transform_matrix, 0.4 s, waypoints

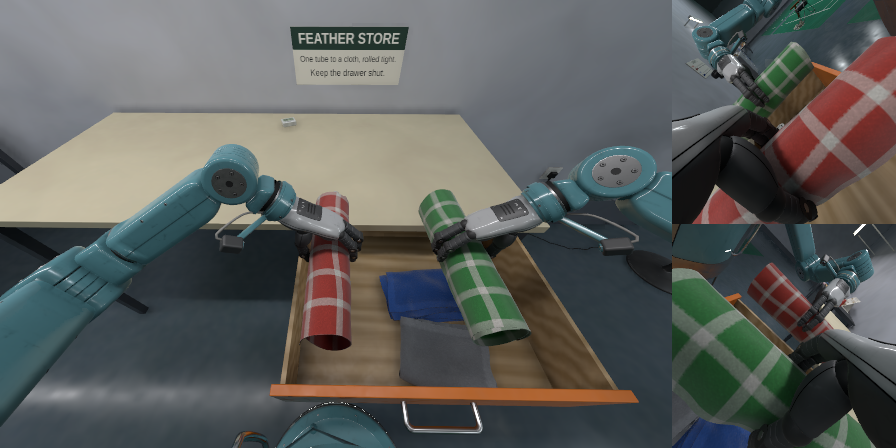R 424 -239 903, 0 15 -99, 0 99 15, 70, tips 15 0 124, 21 85 125, 4 85 126. L 424 12 903, 0 -14 -99, 1 99 -14, 69, tips 15 -5 124, 21 -89 125, 4 -90 125. Base. Head 0 49. Camera 185 0 1268, 66 0 -75, 0 -100 0
right matrix: -1.000 0.002 0.001 0.424 0.002 0.989 0.147 -0.239 0.000 0.147 -0.989 0.903; gripper: 0.070; thumb: 0.015 0.000 0.124; index: 0.021 0.085 0.125; middle: 0.004 0.085 0.126
left matrix: -1.000 0.006 -0.002 0.424 0.007 0.990 -0.138 0.012 0.001 -0.138 -0.990 0.903; gripper: 0.069; thumb: 0.015 -0.005 0.124; index: 0.021 -0.089 0.125; middle: 0.004 -0.090 0.125
base: 0.000 0.000 0.000
head: 0.002 0.851

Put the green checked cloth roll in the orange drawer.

right matrix: -1.000 0.002 0.001 0.424 0.002 0.989 0.146 -0.239 -0.001 0.146 -0.989 0.903; gripper: 0.055; thumb: 0.015 0.017 0.125; index: 0.020 0.075 0.125; middle: 0.004 0.079 0.125
left matrix: -1.000 0.007 -0.001 0.424 0.007 0.990 -0.139 0.012 0.000 -0.139 -0.990 0.904; gripper: 0.054; thumb: 0.016 -0.021 0.124; index: 0.021 -0.080 0.125; middle: 0.004 -0.084 0.125
base: 0.000 -0.010 0.000
